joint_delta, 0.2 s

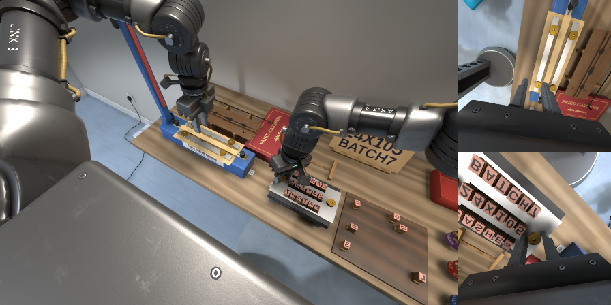R joints 93 -8 -109 84 -71 5 132, 472 46 75, 0 0 -100, -78 63 0, 30. L joints 122 49 -121 126 -73 13 73, 431 331 208, 0 0 -100, 100 -1 0, 27. Torso joints 766. Base. Camera 114 39 626, 52 31 -80, 51 -86 0

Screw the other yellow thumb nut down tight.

R511497490504511510407509
